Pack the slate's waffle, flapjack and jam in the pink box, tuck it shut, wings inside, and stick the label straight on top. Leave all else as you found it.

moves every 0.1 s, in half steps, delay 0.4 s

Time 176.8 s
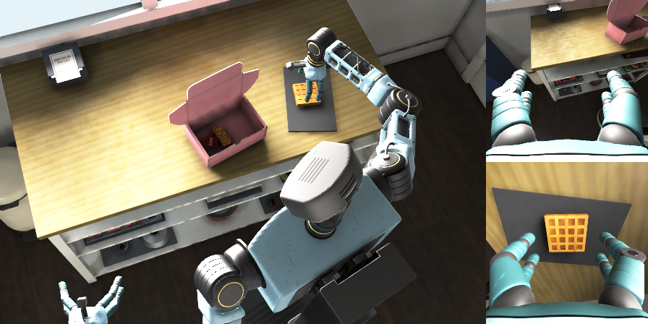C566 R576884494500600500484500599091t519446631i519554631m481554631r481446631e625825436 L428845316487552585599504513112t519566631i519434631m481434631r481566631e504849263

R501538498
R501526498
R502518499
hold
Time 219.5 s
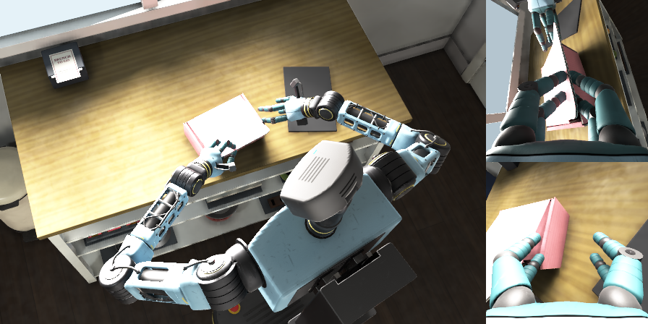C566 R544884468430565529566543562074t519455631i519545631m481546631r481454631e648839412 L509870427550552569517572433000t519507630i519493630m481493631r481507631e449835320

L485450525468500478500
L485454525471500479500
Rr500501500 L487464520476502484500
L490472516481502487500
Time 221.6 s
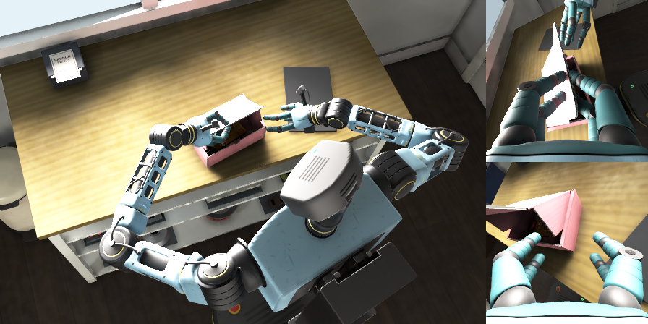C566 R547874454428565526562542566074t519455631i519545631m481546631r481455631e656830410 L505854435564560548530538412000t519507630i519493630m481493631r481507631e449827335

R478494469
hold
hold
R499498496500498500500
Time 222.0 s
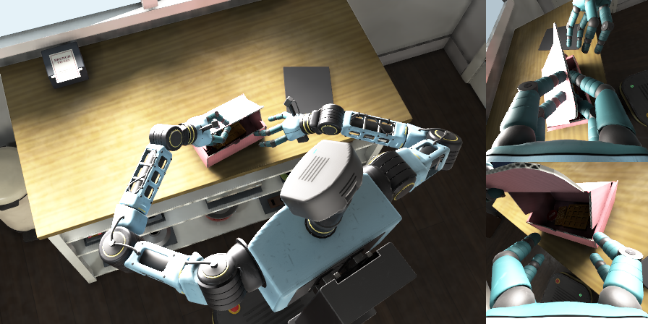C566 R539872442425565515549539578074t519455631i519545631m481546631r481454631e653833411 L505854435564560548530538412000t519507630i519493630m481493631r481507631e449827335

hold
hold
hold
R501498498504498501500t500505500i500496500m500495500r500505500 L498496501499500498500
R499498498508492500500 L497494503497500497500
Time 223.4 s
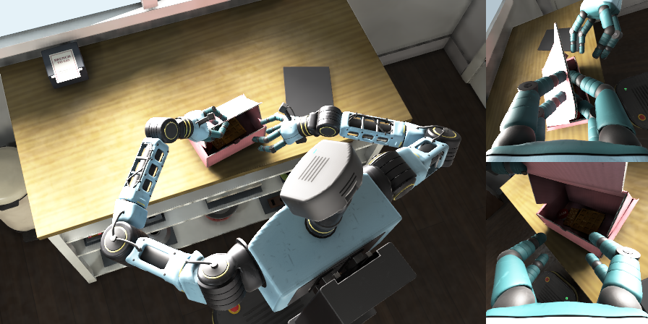C566 R536871439422561510531525592059t519464631i519539631m481538631r481462631e653831413 L503851437567560544532530410000t519507630i519493630m481493631r481507631e450826339

R496496495535464506500t500505500i500495500m500495500r500505500 L494490508
R497494497537464506500t500505500i500495500m500495500r500505500
R497496497537466506500t500505500i500495500m500495500r500505500
R496494495537466506500t500505500i500494500m500494500r500505500 L499498498499500498500
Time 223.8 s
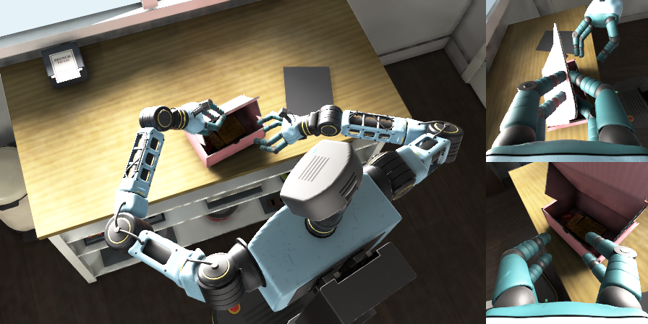C566 R535870438419558507513506599048t519470631i519533631m481532631r481468631e653828415 L501849440570560538533520408000t519507630i519493630m481493631r481507631e452824344

R496496495537466504500t500505500i500494500m500494500r500505500
R494496495537464504500t500505500i500494500m500494500r500505500
R494496495537464504500t500505500i500494500m500494500r500505500 L501500498
R494494495537464506500t500505500i500494500m500494500r500505500
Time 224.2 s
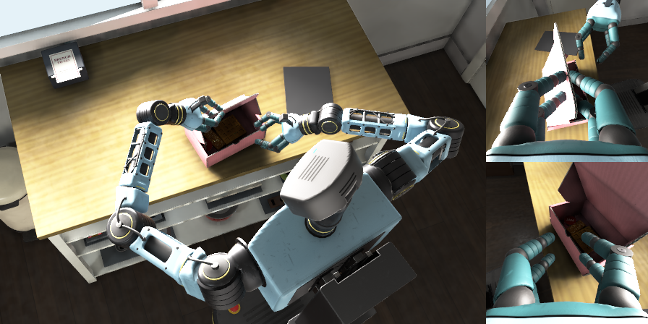C566 R535869438416555502494486599036t519476631i519528631m481527631r481473631e654825417 L500848442572560536533516407000t519507630i519493630m481493631r481507631e453823346

R495494497537464506500t500505500i500494500m500494500r500505500
R495494497537466506500t500505500i500494500m500494500r500505500
R495496497537466506500t500505500i500494500m500494500r500505500
R491496498535466506500t500505500i500494500m500494500r500505500
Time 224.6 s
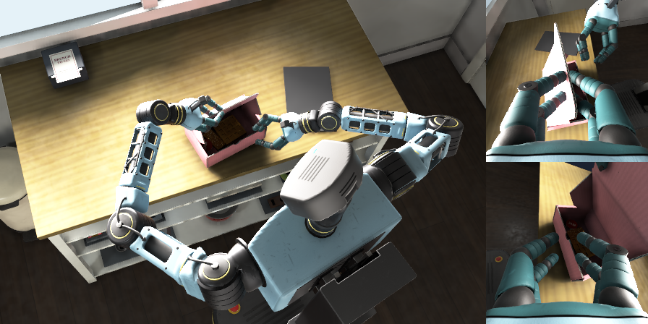C566 R534869437415553497476467591023t519482631i519521631m481520631r481479631e653825418 L500847442572560536533515407000t519507630i519493630m481493631r481507631e453823346

R489498499535464504500t500505500i500494500m500494500r500505500 Lt500485492m500524486r500473483
R485498500537464504500t500505500i500494500m500494500r500505500
R484500501537464504500t500505500i500494500m500494500r500505500
R481500499537466506500i500495500r500505500
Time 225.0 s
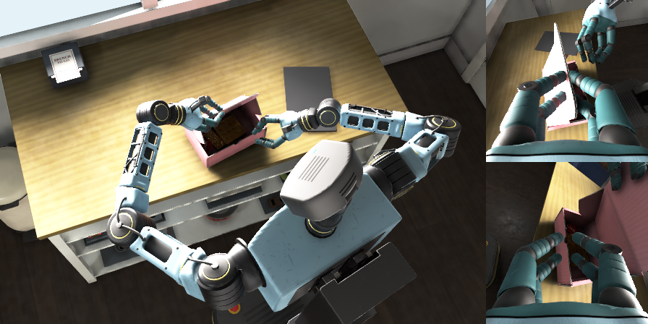C566 R533868437415552491461449577010t519488631i519515631m481513631r481484631e652827418 L500847442572560536533515407000t519507630i519493630m481493631r481507631e453823346

R482500501537466506500r500505500
R482500501537466506500t500503499i500496498m500497499r500502499
R482500501537466504500t500505498i500493497m500494497r500505498
R482500501537464504500t500504498r500504498
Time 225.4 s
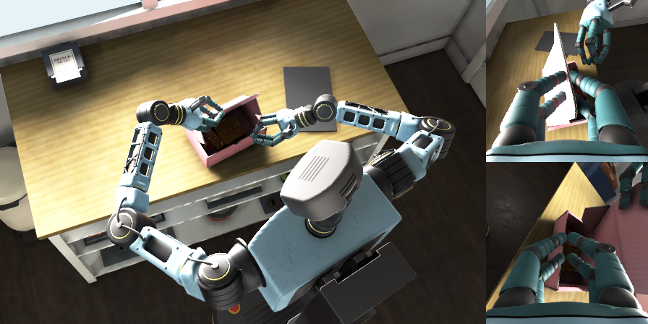C566 R531868437416552484449435556000t519494631i519508632m481507631r481490631e648830419 L500847442572560536533515407000t519507630i519493630m481493631r481506631e453823346

R480500502537464504500t500504498r500505498
R480502502537464506500t500504498i500493497
R480500502535466506500i500492497m500494498
R482500501535468504500i500493497
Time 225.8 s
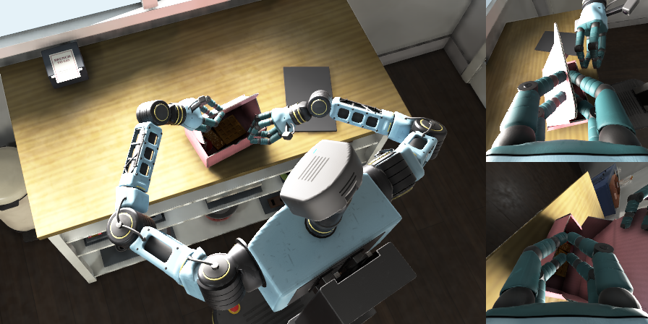C566 R528868438418553479443424532000t519495632i519507632m481505632r481492631e644834420 L500847442572560536533515407000t519507630i519493630m481493631r481506631e453823346

R484500501533470505500
R485500500528474502500m500495497
R489500499520482503500t500503498i500494497
R493498498511488501500
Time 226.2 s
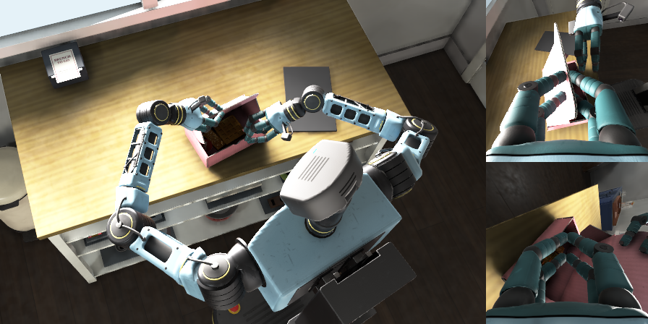C566 R525869438421556474441419504000t519495631i519507632m481505631r481492631e639837422 L500847442572560536533515407000t519507630i519493630m481493631r481506631e453823346

R498498499
Rm500495498r500504498
hold
hold
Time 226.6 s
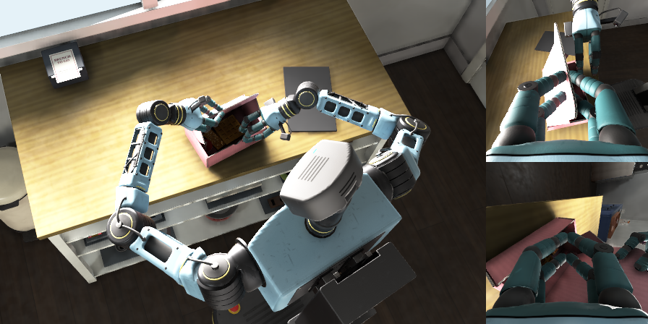C566 R523869438424559472444419483000t519495631i519507632m481505631r481492631e635838424 L500847442572560536533515407000t519507630i519493630m481493631r481506631e453823346

R494502500502502501500t500503499i500495498
R484508501505504503500
R466516504511508507500m500496498
R448522507515512508500
R436528511518514511500t500503498i500496497
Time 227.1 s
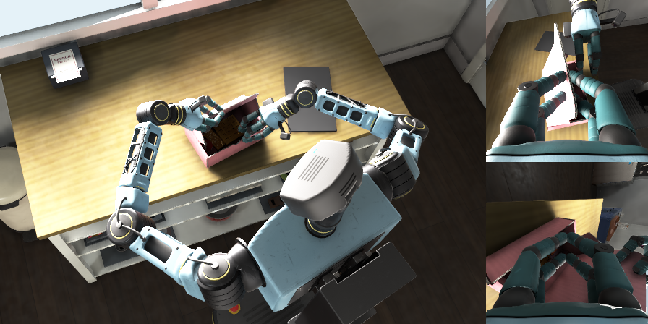C566 R522869438425559471445419480000t519494631i519507631m481505631r481492631e634838424 L500847442572560536533515407000t519507630i519493630m481493631r481506631e453823346

R429532513520516513500t500502498
R427534514520516513500
R427534514520518511500t500502499i500496498
R433536514516516506500
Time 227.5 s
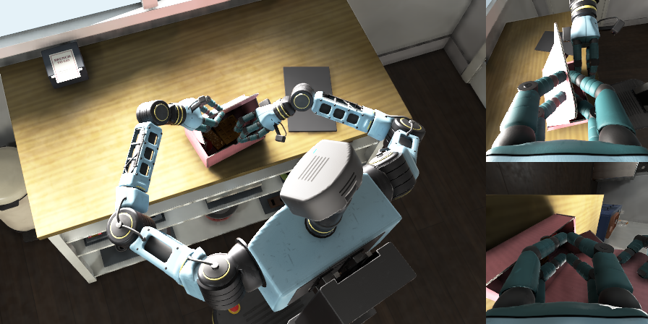C566 R518871439422558476446419478000t519494631i519507631m481505631r481492631e632841423 L500847442572560536533515407000t519507630i519493630m481493631r481506631e453823346

R441538511511514501500r500503498
R453542512503512495500
R463544509497510489500
R471546509492510486500
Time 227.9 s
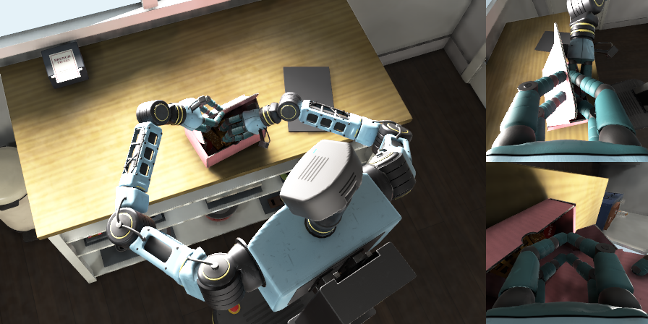C566 R506876442417555488449418474000t519494630i519507630m481505631r481492631e624846422 L500847442572560536533515407000t519507630i519493630m481493631r481506631e453823346

R473544508491510484500
R475544506491508484500
R475540507491508484500t500502499
R481532506494506487500
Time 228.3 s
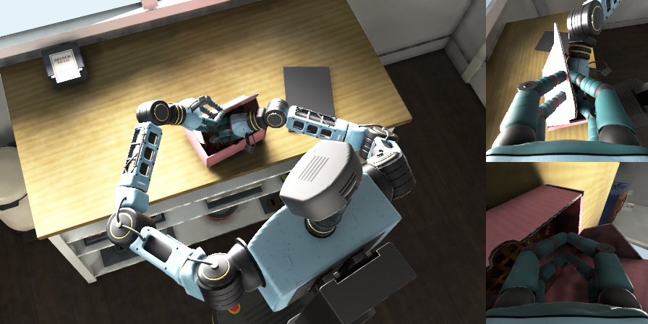C566 R498883444417556496446419475000t519494630i519507630m481505631r481492630e616849421 L500847442572560536533515407000t519507630i519493630m481493631r481506631e453823346

R487524504495504491500
R492512500
R498506501499502496500
R499502498
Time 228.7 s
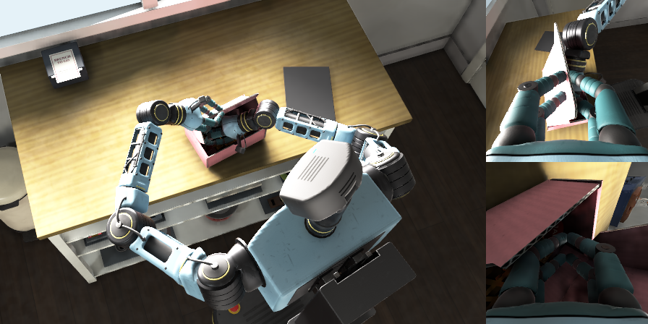C566 R494890446422563496439423481000t519494630i519507630m481505631r481492630e608850421 L500847442572560536533515407000t519507630i519493630m481493631r481506631e453823346

hold
hold
Li500519490r500473482
Rm500497498
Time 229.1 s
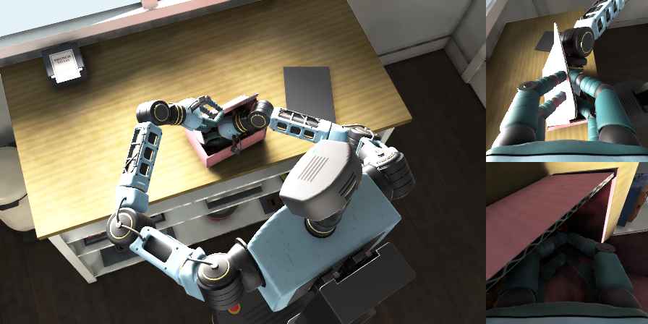C566 R492893447425566496435425484000t519494630i519507630m481505631r481492630e605850421 L500847442572560536533515407000t519507630i519493630m481493631r481506631e453823346

R502502499
hold
hold
hold
R499500498
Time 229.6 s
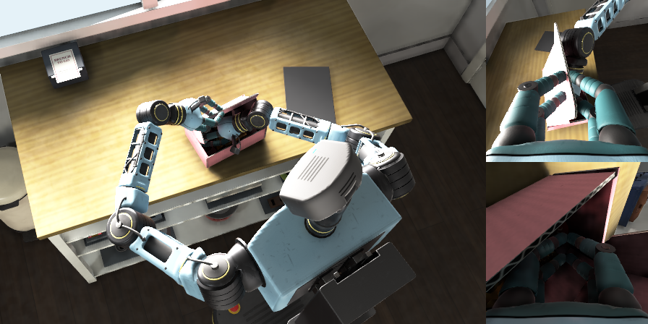C566 R492894446425566496435426485000t519494630i519507630m481505631r481492630e604850421 L500847442572560536533515407000t519507630i519493630m481493631r481506631e453823346

Ri500497499
hold
Rt500501499
R502500499
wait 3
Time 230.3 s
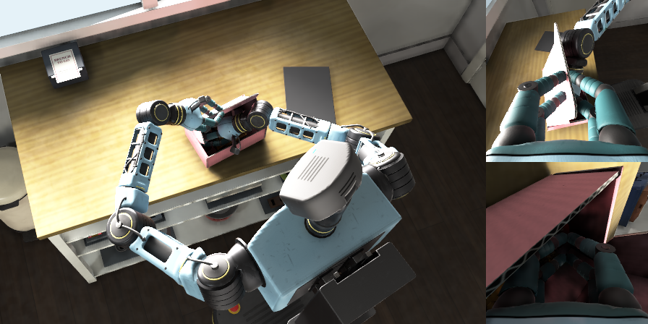C566 R492894447425566496435426485000t519493630i519507631m481505630r481492630e604850421 L500847442572560536533515407000t519507630i519493630m481493631r481506631e453823346

R501500498t500502500
hold
R501502498
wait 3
R502500499
R504500499
R507500502
R510500505t500500499
R512500507
R513500509
R515500508i500497498
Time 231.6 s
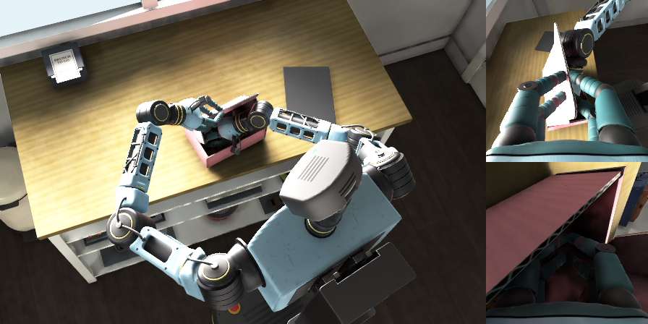C566 R492895447425566496435426485000t519495630i519507631m481505630r481492630e604850421 L500847442572560536533515407000t519507630i519493630m481493631r481506631e453823346

R513500509t500502500i500496498m500496498
R512500505t500505499i500492497m500492497r500507497
R507500504i500491497r500508497
Rt500505499m500492497
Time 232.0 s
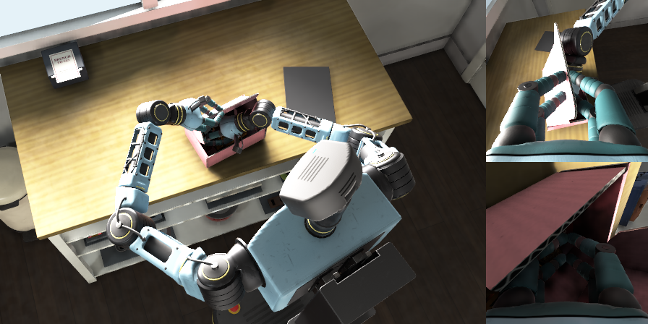C566 R494895448425566496435426485000t519494629i519507631m481505630r481492630e606850421 L500847442572560536533515407000t519507630i519493630m481493631r481506631e453823346

hold
Ri500490496
Rt500505498
Rm500492497r500508497
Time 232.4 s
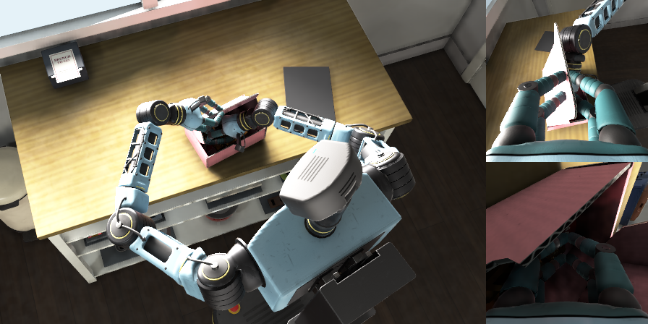C566 R495895449425566496435426485000t519496630i519507631m481504630r481492630e607850421 L500847442572560536533515407000t519507630i519493630m481493631r481506631e453823346

Ri500489496
R499498498t500509496i500484493m500486493r500513494
R499494496t500513494i500478489m500481490r500519491
R491492492
R483494486m500481490
R478496482m500481489r500519490
R478498484
R483498486
hold
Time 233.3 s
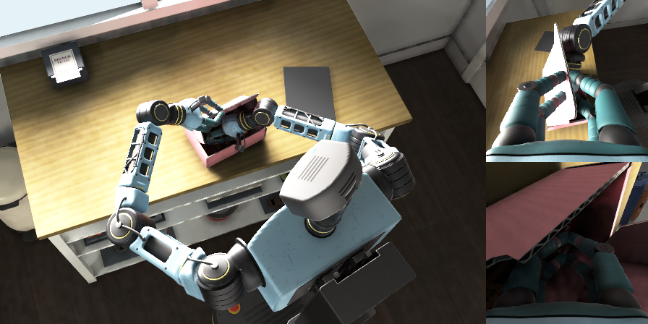C566 R495894449425566496435426485000t519496631i519507631m481503631r481493631e607850421 L500847442572560536533515407000t519507630i519493630m481493631r481506631e453823346

hold
Rt500506497i500487494m500490495r500510495
Rt500502499i500494497m500497498r500503498
Rt500501499
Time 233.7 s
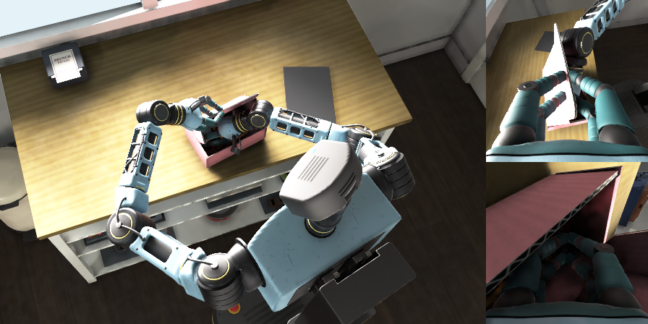C566 R492894447425566496435426485000t519496631i519507632m481503631r481493631e604850421 L500847442572560536533515407000t519507630i519493630m481493631r481506631e453823346

Ri500495497m500497498
hold
Rt500494500i500504500m500505500r500499501
Rt500495500
hold
Ri500501500m500505500
Rt500497502r500501500
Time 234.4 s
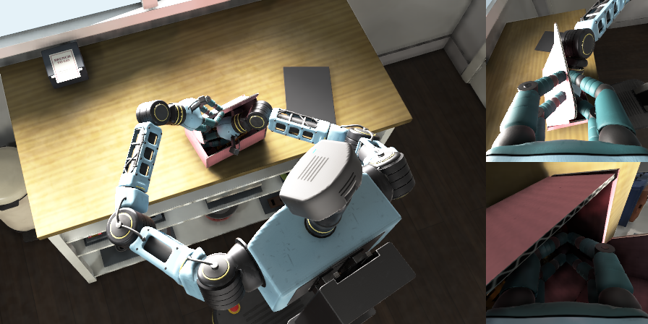C566 R491894446425566496435426485000t519494631i519507631m481505631r481492631e604850421 L500847442572560536533515407000t519507630i519493630m481493631r481506631e453823346

hold
Rt500498503i500499500
Rt500497503
Rt500496502
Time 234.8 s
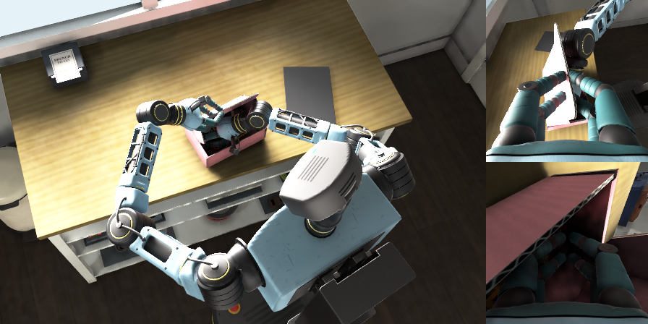C566 R491894446425566496435426485003t519491630i519510631m481510631r481491632e604850421 L500847442572560536533515407000t519507630i519493630m481493631r481506631e453823346

Rt499495500
Rt499496499
Rt500496499
Rt500496499
Rt501496500
R502500499
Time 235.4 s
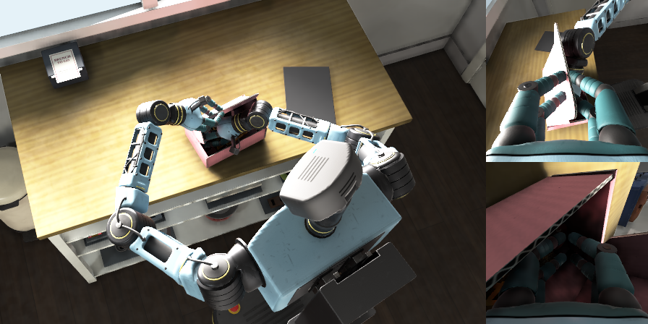C566 R491894446425566496435426485002t518491632i519509631m481512631r481492631e604850421 L500848442572560536533516407000t519507630i519493630m481493631r481506631e453823346

Rt501497503
R504500501t501502502
R507500502t501504501
R510500505t500503501
R512500507t499501501
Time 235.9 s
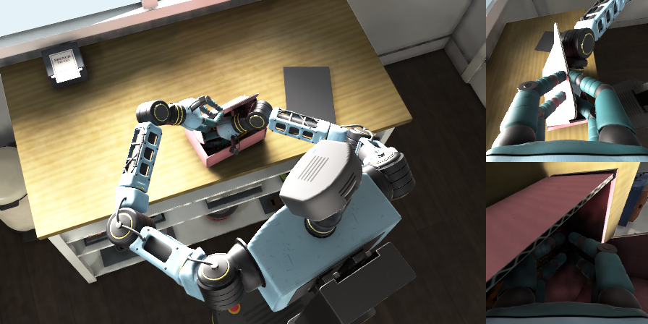C566 R491894446425566496435426485003t519490630i519509631m481512631r481492631e604850421 L500847442572560536533516407000t519507630i519493630m481493631r481506631e453823346

R515498508t499498500
R515500508
R512500507t500497499
R510500505t500496500
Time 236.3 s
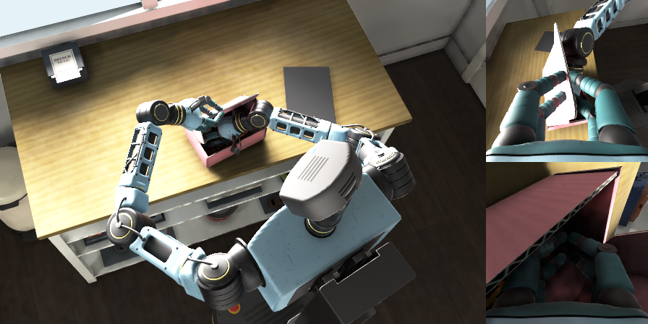C566 R492894447425566496435426485000t519493631i519509631m481512631r481492631e604850421 L500847442572560536533515407000t519507630i519493630m481493631r481506631e453823346

R507500504t500495500
Rt499494501
Rt499494502
Rt499494503
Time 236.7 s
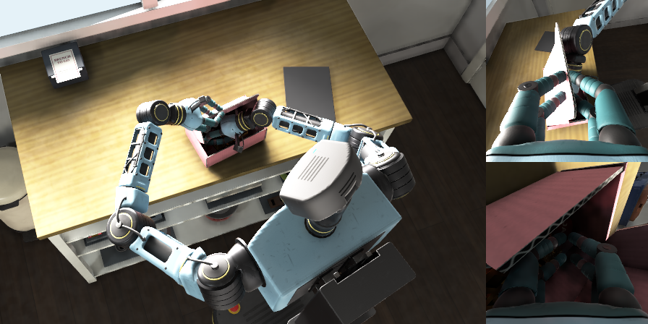C566 R494894448425566496435426485001t519492630i519509631m481512631r481492631e606850421 L500847442572560536533516407000t519507630i519493630m481493631r481506631e453823346

Rt500497503
Rt501499502
Rt502499502
R499500498502500499500 L500498500
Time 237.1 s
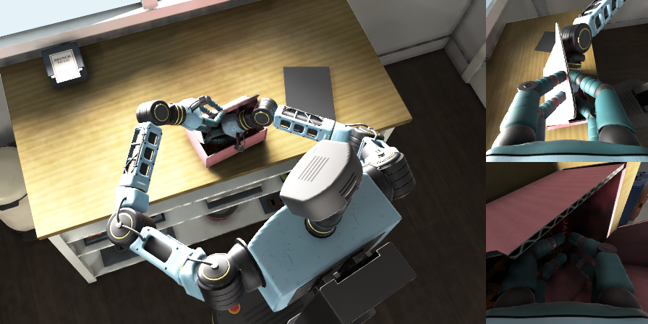C566 R495894449425566496435426485003t518490630i519509631m481512631r481492631e607850422 L500847442572560536533516407000t519507630i519493630m481493631r481506631e453823346

R502498499503500497500t501497502 L499498502497500497500
R503496497507498494500t500495501 L497496503495500497500
R504496493509494489500t499494500 L497496505494500495500
R503496489514488485500t498496499 L497496503495500497500
R503496482516482485500t498496499
R502496479518480484500t498497499 L500498500
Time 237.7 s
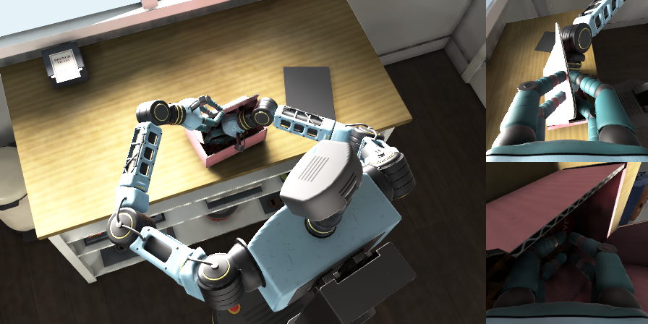C566 R495894449426567496435426484001t520492632i519509631m481512631r481492631e607850422 L500847442572559536533515407000t519507630i519493630m481493631r481506631e453823346

R501496477516478485500t499499500
R501496477517476487500t501501501
R501496477514476490500t502504501
R501498477513476494500t504504501
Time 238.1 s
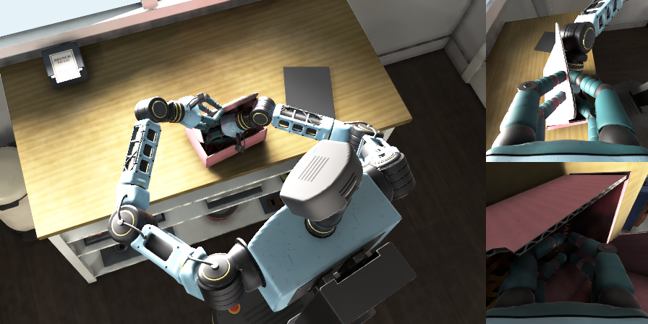C566 R496893448430572497431432476004t518489631i519509631m481512631r481492631e606848423 L499847443573559534534512407000t519507630i519493630m481493631r481506631e454822348

R501498477513476494500t503503501
R502500479511476497500t500500501
R501504481509478495500t499499500
R500508485505484496500t498498500
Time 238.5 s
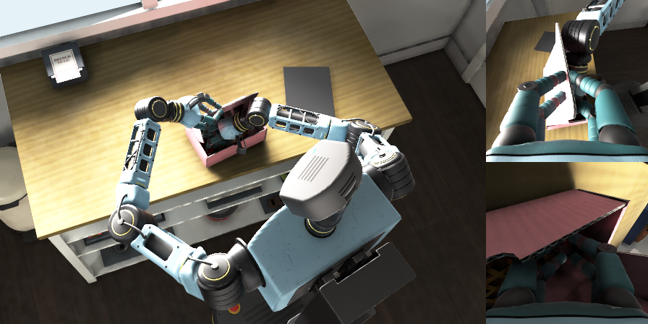C566 R496893444436577496430440462003t518490631i519509631m481512631r481492631e604847425 L499847443573559534534512407000t519507630i519493630m481493631r481506631e454822348

R500510492503490497500t498497499
Rt498495500
Rt499493500
R499504498500498500500t500491502
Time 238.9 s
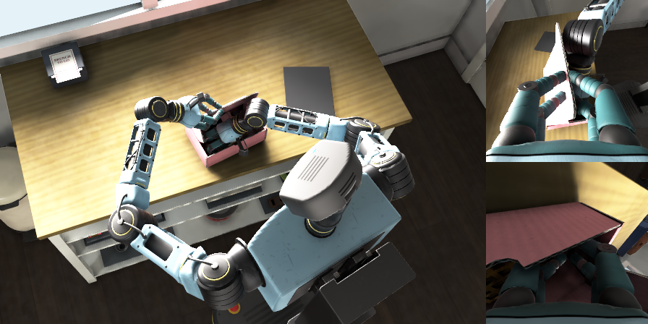C566 R496893441439579493434444449001t520492631i519509631m481512631r481492631e604846426 L499847443573559534534512407000t519507630i519493630m481493631r481506631e454822348

Rt501489504r500499499
Rt502493503 Lr500474484
Rt503497503r500498500
Rt503499502r500497501
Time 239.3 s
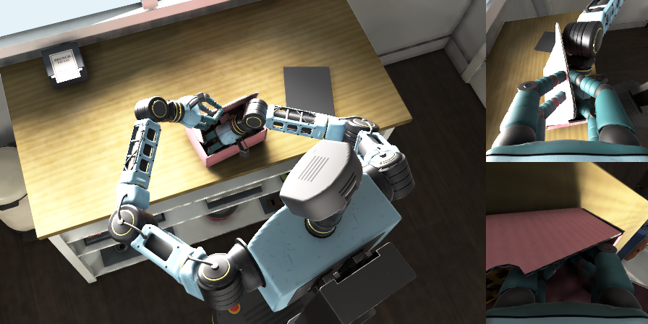C566 R496894440441580491436446446001t518492629i519509631m481512631r481492631e603846426 L499847443573559534534512407000t519507630i519493630m481493631r481506631e454822348

Rt502501502
Rt500499502r500500501
Rt498496503r500501501 L502500499
Rt496491504r500503500
